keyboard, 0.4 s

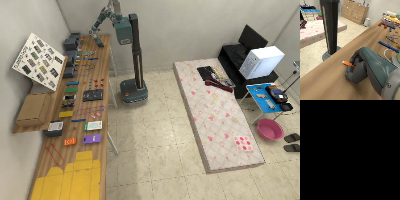R -636 1310 1899, 39 91 12, 43 -7 -90, 3, tips 19 33 105, 18 58 107, 6 44 74, -10 40 66, -21 39 60. Base. Camera 1305, -1 80 60, 100 1 0

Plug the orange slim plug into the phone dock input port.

> x3 thumb 1 10 -5 index 2 -10 -5 middle 0 0 -4 ring 0 0 -4 little 1 0 -4
